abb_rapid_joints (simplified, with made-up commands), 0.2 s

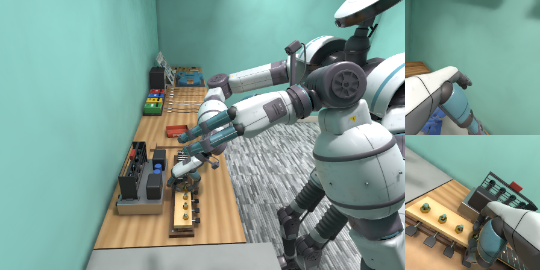R joints 84 32 -93 107 30 -80 90, 677 -15 49, -1 0 -100, 99 -13 -1, 12, tips 25 35 133, 26 81 135, 9 54 93. L joints 51 40 2 133 36 -94 90, 661 299 506, 60 -57 -56, -71 -70 -5, 119, tips 21 14 152, 30 -130 154, 6 -130 154. Torso joints 523. Base. Camera 764 724 738, -18 -85 -49, -98 19 3
T_ROB_R: MoveAbsJ [83.8,32.5,-92.7,107.1,29.9,-79.9,90.5], v10, fine, tool0;
T_ROB_R: g_MoveTo 12.3;
T_ROB_R: Set_thumb [25.3,35.0,133.0];
T_ROB_R: Set_index [26.0,81.4,135.0];
T_ROB_R: Set_middle [8.8,54.0,93.3];
T_ROB_L: MoveAbsJ [50.9,40.3,1.8,133.3,36.5,-94.4,90.2], v10, fine, tool0;
T_ROB_L: g_MoveTo 119.0;
T_ROB_L: Set_thumb [21.4,13.5,151.9];
T_ROB_L: Set_index [29.9,-129.6,153.6];
T_ROB_L: Set_middle [5.8,-130.1,154.5];
Set_torso [523.1];
Set_base [0.0,0.0,0.0];

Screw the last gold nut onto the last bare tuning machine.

T_ROB_R: MoveAbsJ [83.6,32.9,-92.7,107.7,29.7,-80.0,90.5], v40, fine, tool0;
T_ROB_R: g_MoveTo 10.9;
T_ROB_R: Set_thumb [25.3,36.0,132.0];
T_ROB_R: Set_index [25.9,80.9,135.5];
T_ROB_R: Set_middle [8.8,54.7,92.6];
T_ROB_L: MoveAbsJ [50.7,40.3,1.9,133.2,36.5,-94.3,90.2], v20, fine, tool0;
